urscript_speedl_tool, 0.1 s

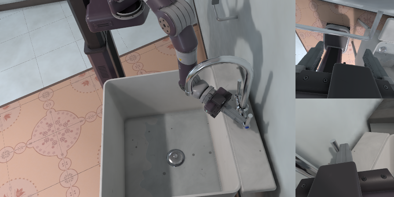R 186 901 511, 72 19 -67, -69 22 -69, 0. L 156 792 1058, 0 100 0, 6 0 -100, 94. Camera 1871, -12 81 57, 99 15 0

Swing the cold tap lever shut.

speedl(in_tool([-0.053, -0.005, -0.217, -0.27, 0.11, -0.08]), a=5) # right
rq_move(255) # right
speedl(in_tool([-0.011, 0.003, -0.002, 0.00, 0.00, 0.00]), a=5) # left
rq_move(0) # left
